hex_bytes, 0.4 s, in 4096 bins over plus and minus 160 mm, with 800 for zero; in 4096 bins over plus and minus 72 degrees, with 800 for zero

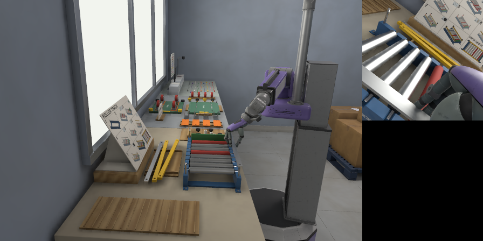R 272 517 1279, -2 99 -12, -100 -2 1, 15, tips 15 33 121, 22 63 123, 5 63 123, -12 61 120, -27 60 108. Base. Camera 633, 0 29 96, 100 -1 0

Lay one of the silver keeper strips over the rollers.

7D57FA95A7F87ED801FE87F876185D8078678297FF8278097FF819807800800800800800800
